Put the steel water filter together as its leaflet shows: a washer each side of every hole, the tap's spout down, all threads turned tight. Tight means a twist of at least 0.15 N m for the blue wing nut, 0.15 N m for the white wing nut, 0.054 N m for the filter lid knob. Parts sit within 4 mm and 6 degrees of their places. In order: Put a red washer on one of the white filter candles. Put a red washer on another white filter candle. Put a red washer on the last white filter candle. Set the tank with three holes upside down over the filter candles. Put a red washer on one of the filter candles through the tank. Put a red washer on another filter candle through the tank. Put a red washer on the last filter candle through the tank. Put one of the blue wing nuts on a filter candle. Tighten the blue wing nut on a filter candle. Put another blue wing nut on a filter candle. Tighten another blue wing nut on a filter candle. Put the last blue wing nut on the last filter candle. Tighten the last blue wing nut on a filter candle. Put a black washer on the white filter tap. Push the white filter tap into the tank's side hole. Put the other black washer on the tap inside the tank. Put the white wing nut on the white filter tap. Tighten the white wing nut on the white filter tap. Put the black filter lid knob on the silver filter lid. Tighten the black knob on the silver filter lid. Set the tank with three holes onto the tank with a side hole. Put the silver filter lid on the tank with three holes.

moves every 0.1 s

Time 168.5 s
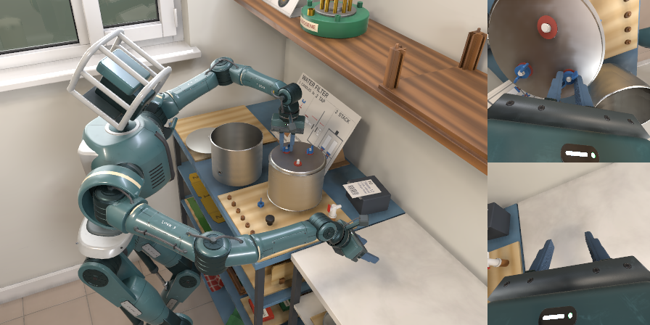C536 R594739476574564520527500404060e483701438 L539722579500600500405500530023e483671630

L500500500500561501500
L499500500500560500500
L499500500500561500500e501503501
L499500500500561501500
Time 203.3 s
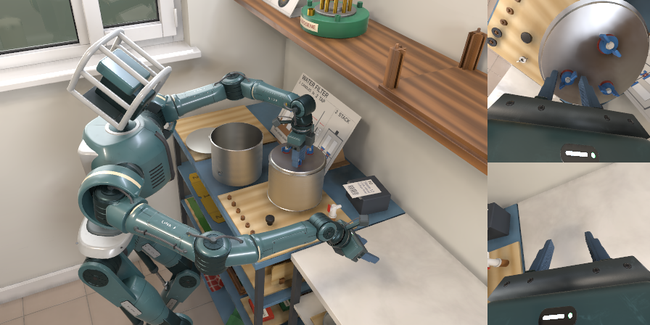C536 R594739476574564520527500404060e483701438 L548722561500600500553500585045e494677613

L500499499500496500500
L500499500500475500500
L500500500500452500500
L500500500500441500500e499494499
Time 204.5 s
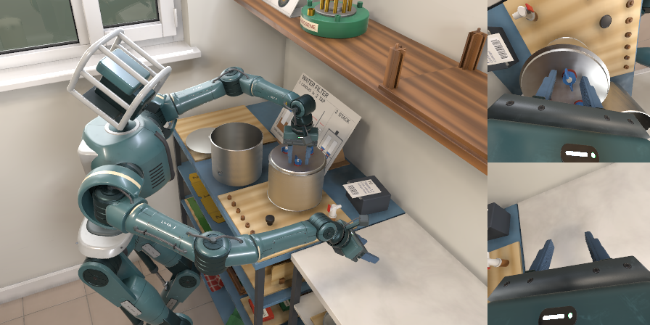C536 R594739476574564520527500404060e483701438 L548722561500600500400500501046e493672612

L500500500500438500500
L500500500500438499500e498492499
L500500500500439499500
L500499500500439500500
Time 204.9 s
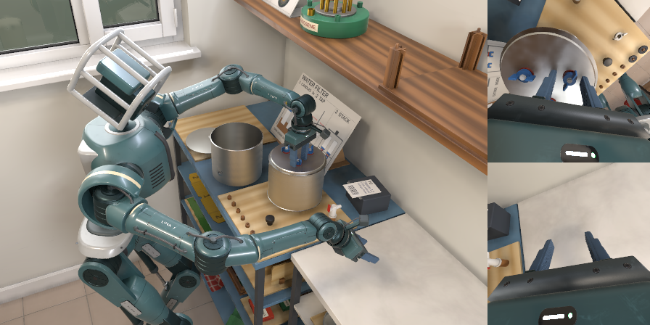C536 R594739476574564520527500404060e483701438 L548722561500600500436500423046e492670612

L500500500500438500500
L500500500500438500500
L500500500500438499500
L500500500501439499500e497490497
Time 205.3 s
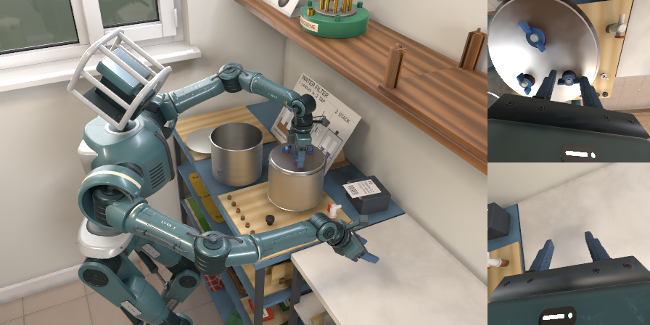C536 R594739476574564520527500404060e483701438 L548722561500600499509499400046e492668611

L499500500500439500500
L500500500500438500500
L500500500500438500500
L500500500500438500500
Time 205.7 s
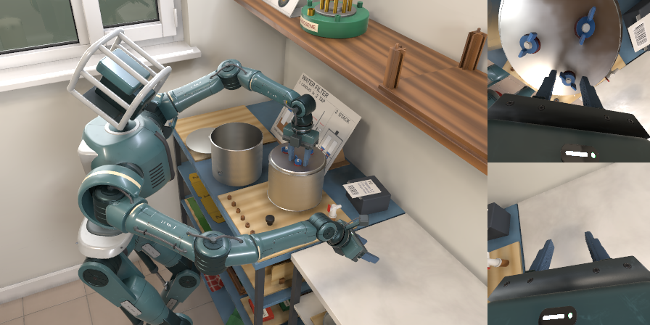C536 R594739476574564520527500404060e483701438 L548722561500600500583500445046e491664610

L500499500500439499500e498490495
L500500500500439499500
L500500500500442500467
L500500500500463500500
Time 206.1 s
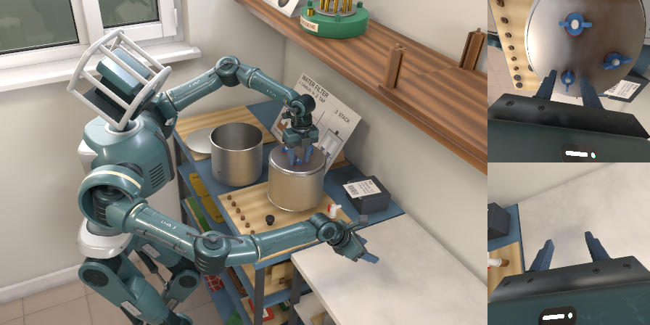C536 R594739476574564520527500404060e483701438 L548722561500600500592500539046e490661608

L500500500500486500500
hold
hold
hold
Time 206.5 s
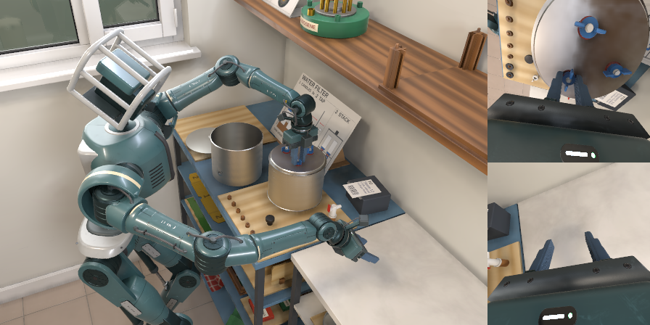C536 R594739476574564520527500404060e483701438 L547722560500600500587500550023e490660608

hold
hold
L501500500500523500500
L501500500500547500500
L501500500500558500500
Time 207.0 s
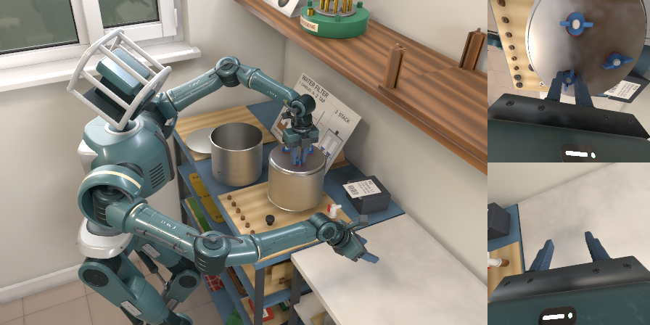C536 R594739476574564520527500404060e483701438 L548722560500600500595500530023e490662609

L500500500500558500500
L500500500500558501500
L500500501500559501500
L500500501500558500500e502504501
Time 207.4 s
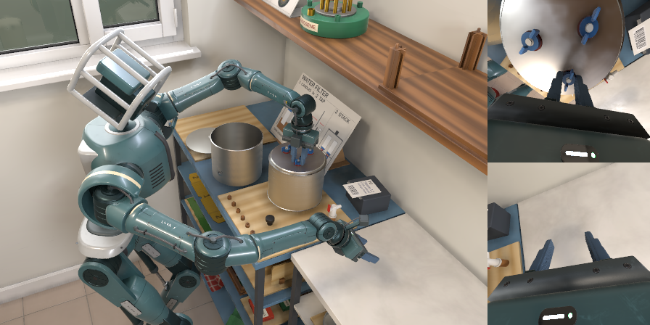C536 R594739476574564520527500404060e483701438 L548722560500600500586500449023e491665610

L500500500500558500500
L500500500501558500500
L500500500501559500500
L500500501500559500500
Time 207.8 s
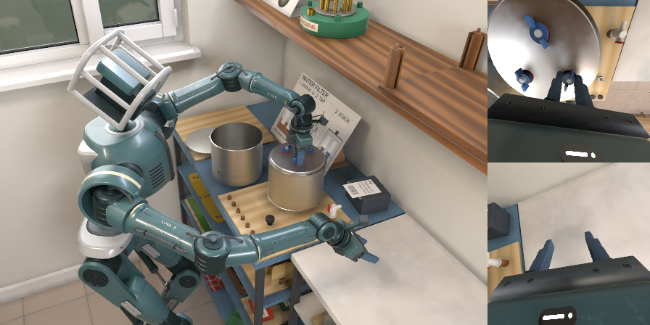C536 R594739476574564520527500404060e483701438 L548722560500600500508500400023e492668611

L500500501500558501500
L500500501501558501500
L500500500501558500500
L501500500500558500500
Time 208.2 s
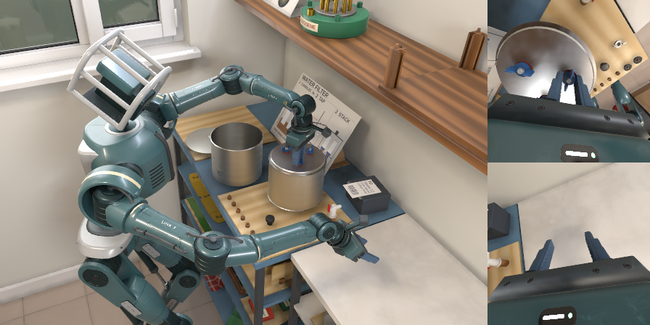C536 R594739476574564520527500404060e483701438 L548722560500600500431500427023e492671612

L501500500500559500500e500502501
L500500501500559500500
L500500501500559501500
L500500501500558501500
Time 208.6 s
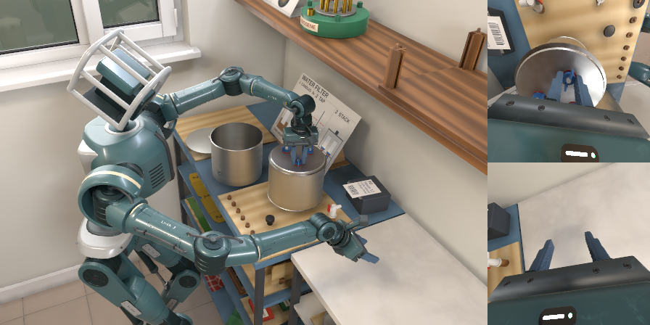C536 R594739476574564520527500404060e482701438 L548722560500600500400500503023e493672612

L501500500500558501500
L501500500500559500500
L500500499500555500500
L500500500500535500500
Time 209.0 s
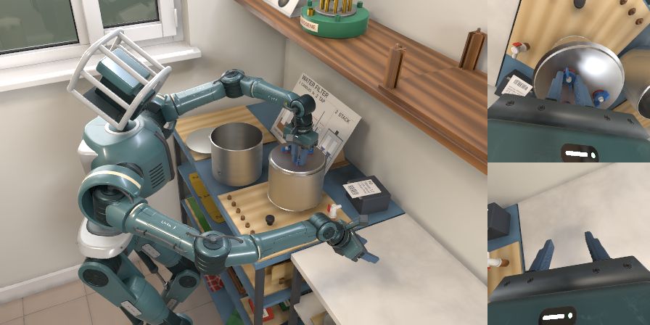C536 R594739476574564520527500404060e483701438 L548722561500600500428500569022e493675613

L500500500500514501500
hold
L499500500500501500500
hold
hold
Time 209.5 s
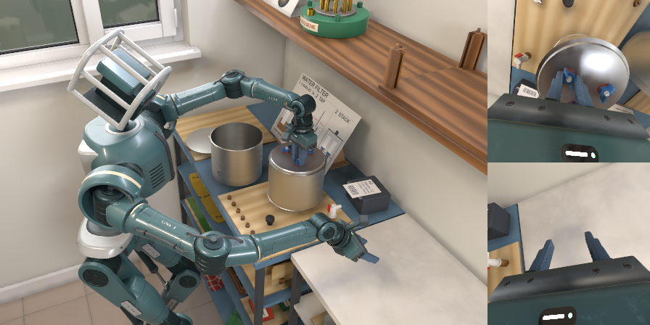C536 R594739476574564520527500404060e483701438 L548722561500600500444500583023e493675613

L499500500500519500500
L499500500500535500500
L500500500500528501500
L500500500501512501500
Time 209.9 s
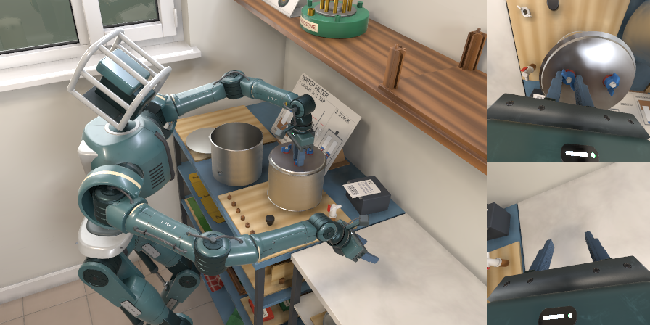C536 R594739476574564520527500404060e483701438 L548722560500600499471501596024e494676613

hold
hold
L500500501500502500516
hold
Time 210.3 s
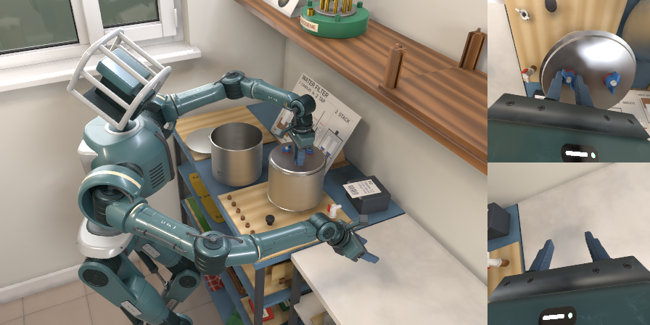C536 R594739476574564520527500404060e482701438 L548722561500600499473501596024e494676613

hold
hold
L500499499501500500500
L500493499
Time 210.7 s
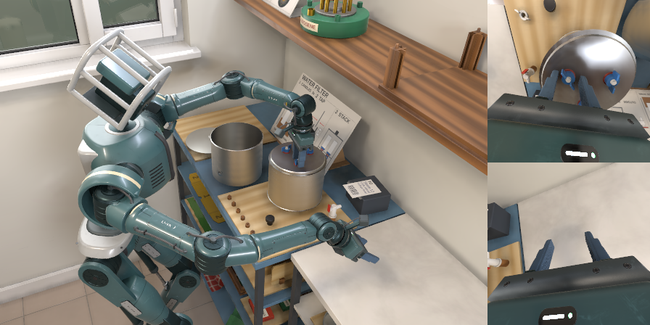C536 R594739476574564520527500404060e483701438 L548722561500600500475500597040e494676613

L497487498500498500500
L483485492499487500500e495487505
L468489483500474500500
L459501472500465500500
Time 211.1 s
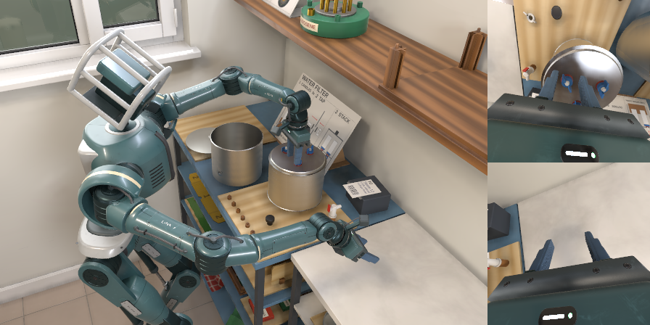C536 R594739476574564520527500404060e483701438 L543717558500600500463500593040e492671614

L459515464500461500503
L463525461500459500500
L466529459500459500500
L469531458499459500500e507502477
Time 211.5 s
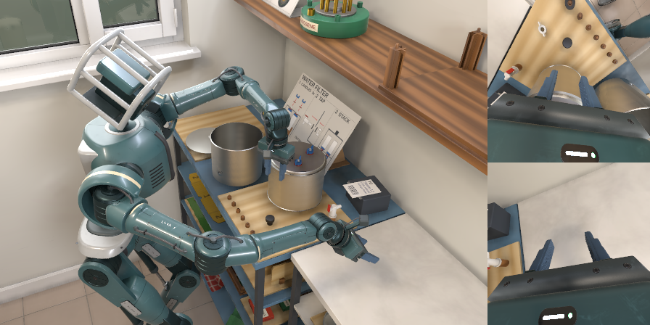C536 R594739476574564520527500404060e483701438 L525726542500600501415500553043e493672610

L472533458499460500500e507502472
L476535458499459500500
L481537458500459500500
L488541459500459500500
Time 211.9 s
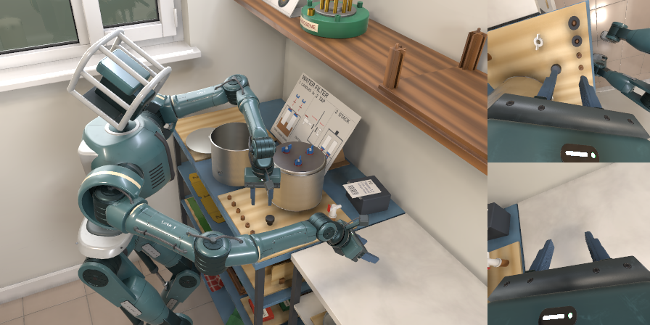C536 R594739476574564520527500404060e483701438 L514741524500600500400500497043e497674596

L494541462499462499500
L497535475499474499500
L499526488499488500500
L501514497499496500500
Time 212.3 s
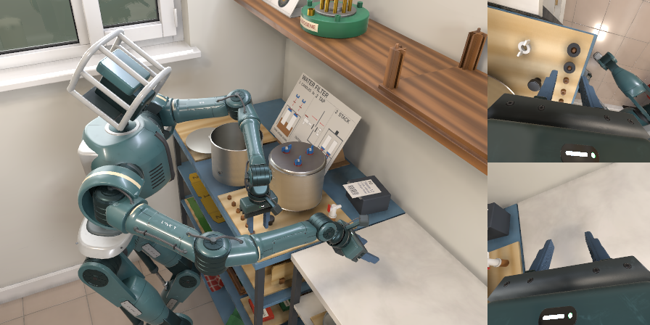C536 R594739476574564520527500404060e483701438 L513755513500600500409500460043e498681584

hold
hold
hold
L499505500
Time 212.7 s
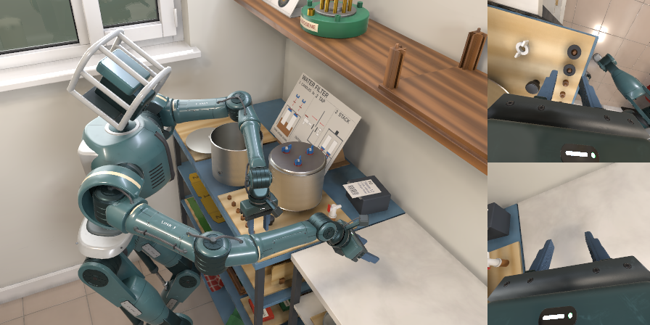C536 R594739476574564520527500404060e483701438 L513757513500600499409500459043e498682584

L499512500500500500497
L499519500
L500521500
L500517500
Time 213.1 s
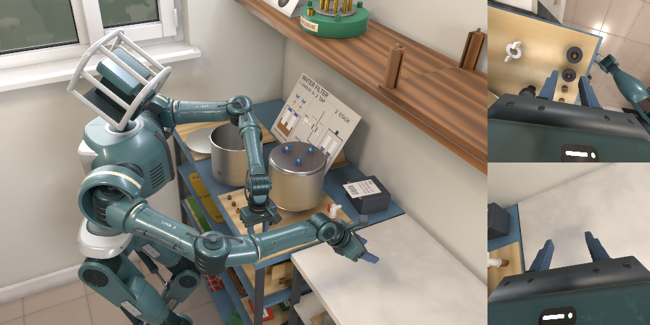C536 R594739476574564520527500404060e483701438 L513764513500600500409500459040e499685583

L500511500500500500477
hold
hold
hold
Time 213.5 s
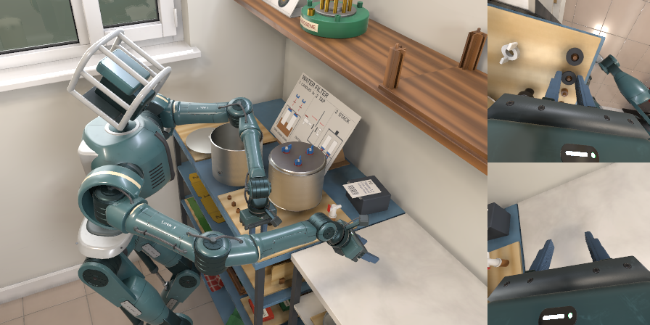C536 R594739476574564520527500404060e483701438 L513766513500600500409500459027e499687583

R499500502
R496501509 L500494500
R493501519500500500496e501496501 L499486502499501501500
R487502534e502495503 L492476511495505503500
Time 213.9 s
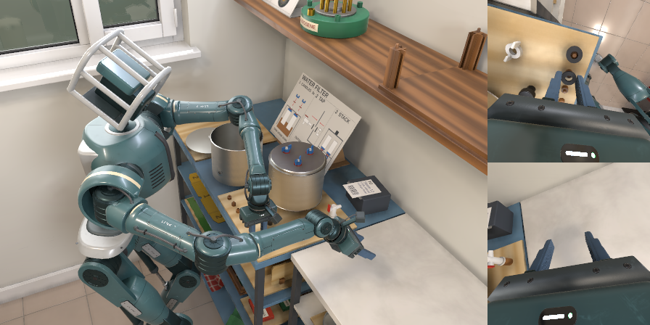C536 R591740481574564520527500404057e483701438 L512762513499600498408499460027e499686584

R483503545500500500493 L484470521489509505500
R480504551 L479468531484512506500
R480504551 L477470536481514507500
R480505551 L478472540480515507500
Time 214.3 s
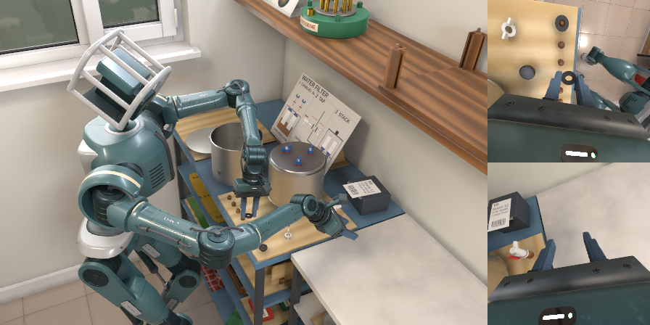C536 R583741502574564520527500404053e485700442 L504749526489596476404484479027e496683608

R480505551500500500496 L479474543479515506500
R480504551 L481475544479514505500
R480504550500500500497e509500526 L482477545479514504500e457515564
R481504550 L484477546478513503500
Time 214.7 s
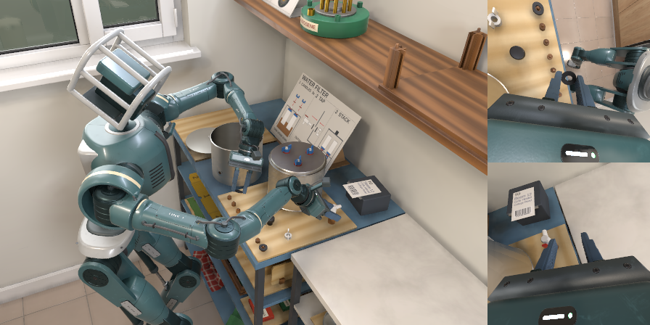C536 R575743523574564520526500404046e488702451 L496739545477584451403476506027e482688638

R483504548 L485477547478512502500
R491506535 L485477547478512502500
R501508518 L486478547477512501500
R504506506 L488479548476511500500
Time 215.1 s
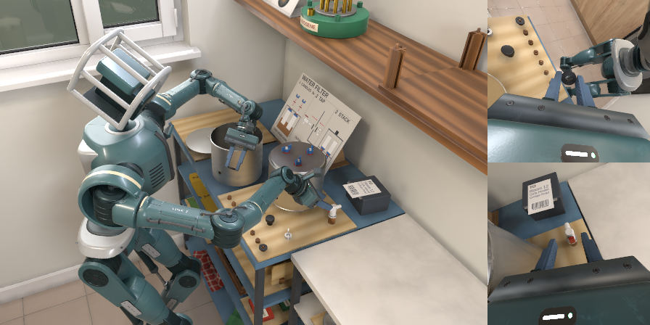C536 R572746536574564520526500404046e490704462 L490729565466564431406481529027e460694656

L489480550476510499500
L493483551476508498500
L496487549477507498500
L497493534482505499500
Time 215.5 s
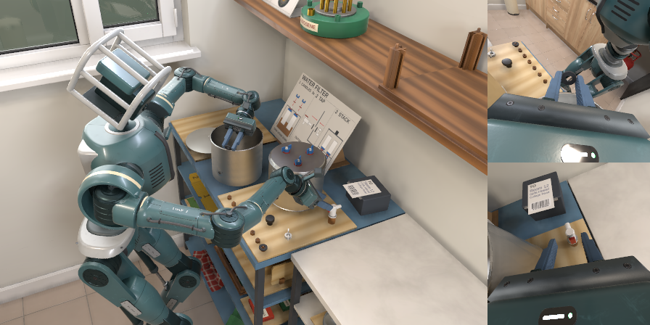C536 R572746536574564520527500404046e490704462 L487722585460540418410497543027e443695663

L497498516489503499500
L498501504495502500500
hold
hold
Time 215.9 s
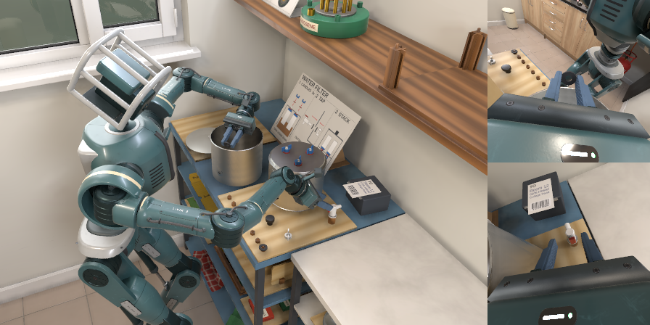C536 R572746536574564520527500404046e490704462 L487722587458534416411500545027e441696664

hold
hold
R504506500500500500497
R509513501500500501491
R514520503
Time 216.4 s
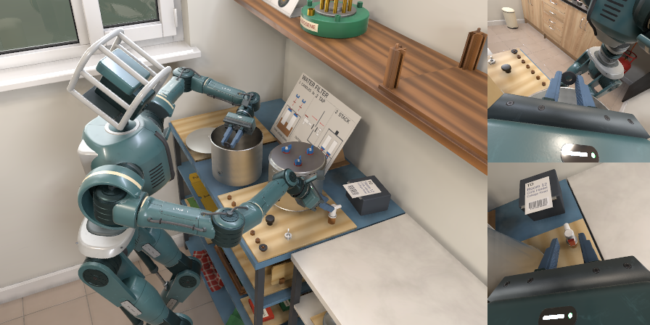C536 R575749536574564520527500404037e490705464 L487722587458534416411500545027e441696664

R517523503500500500495
R514519502
R510511502500500500467
R505504501
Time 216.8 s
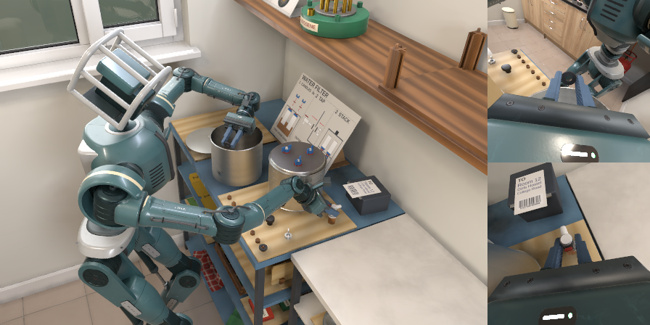C536 R580756537574565520527500404020e490709470 L487722587458534416411500545027e441696664

hold
hold
R500499499
R500493500
R501484500
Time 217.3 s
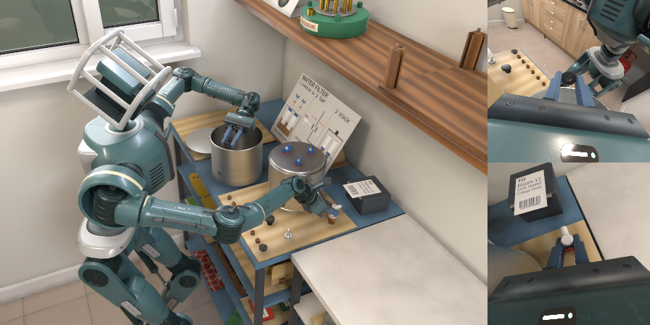C536 R580755537574565520527500404019e490709471 L487722587458534416411500545027e441696664

R500472500
R497466499498498500500
R487470496492489498500
R476480492486479496500e497479465
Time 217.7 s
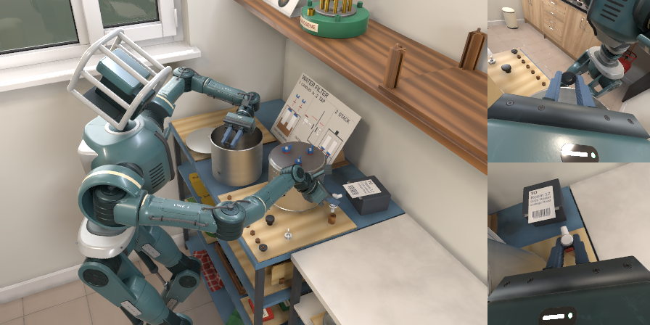C536 R578743537573565522533495406019e491702466 L487722587458534416411500545027e441696664

R468490492483472494500
R464495496481469493500
R461498501480469492500
R461498505481469491500
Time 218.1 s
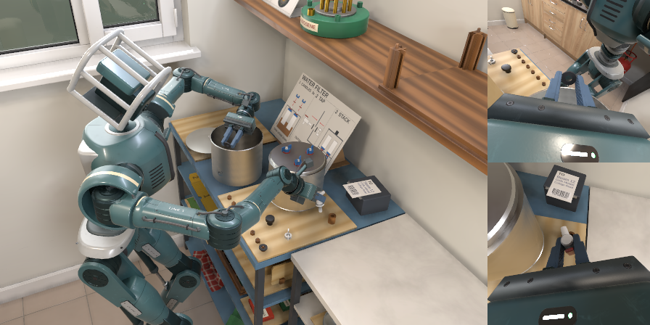C536 R564740535568565534565467431019e489695452 L487722587458534416411500545027e441696664

R461498508482468489500
R461497509483468488500e493480483
R461496510483469487500
R461496511483469486500
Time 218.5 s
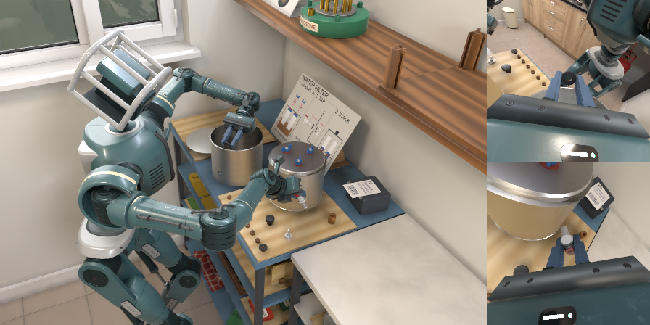C536 R547738538561564547578442477019e486687445 L487722587458534416411500545027e441696664

R461496512484469485500
R462495512486469485500
R462495512487470484500e495480496
R462496512487470482500e496480500
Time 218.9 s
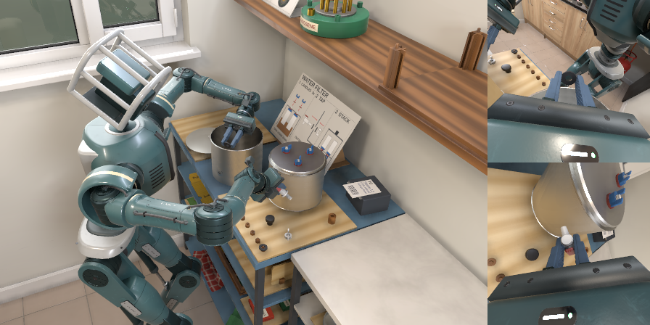C536 R531736543552562558562425524019e484680442 L487722587458534416411500545027e441696664

R462496513488470480500e496481500
R461495514489470480500e497484503
R462495514489471479500
R462494515490471478500
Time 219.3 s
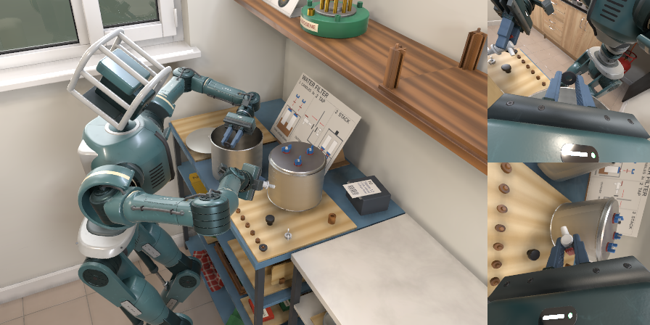C536 R515734549543559568520420556019e483673443 L487722587458534416411500545027e441696664

R463495516491471478500e501499502
R463494517493472477500e502507500
R464494517494473476500e504514501
R464494519495473475500e505514504
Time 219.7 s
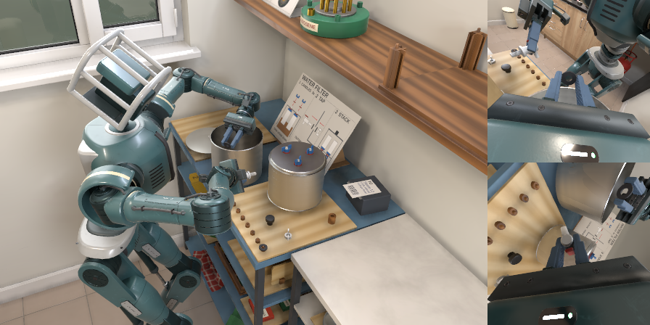C536 R499732556532555577469429563019e483675443 L487722587458534416411500545027e441696664

R465494521495473474500e507517507
R465494522496473473500e508518509
R466492522498474473500e508518510
R469493522499476474500e508516513
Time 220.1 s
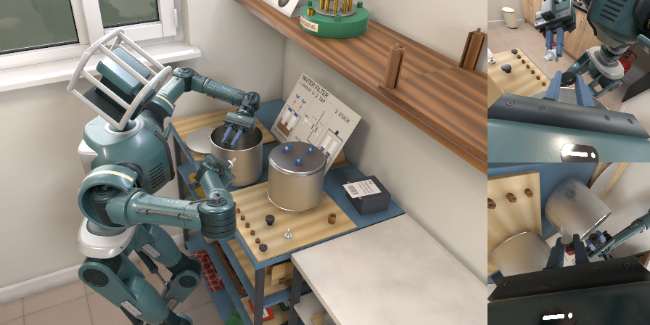C536 R485729565521549585424454546019e486682447 L487722587458534416411500545027e441696664

R481493521499484481500e507512516
R494493518500491490500e505507514
R500496511e503503507
R501498504500499499500e501501503
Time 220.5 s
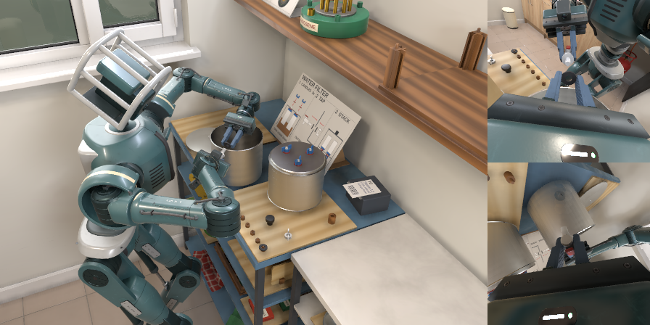C536 R480727572515546587411469532019e489685453 L487722587458534416411500545027e441696664

Re500501502
hold
hold
L499498496
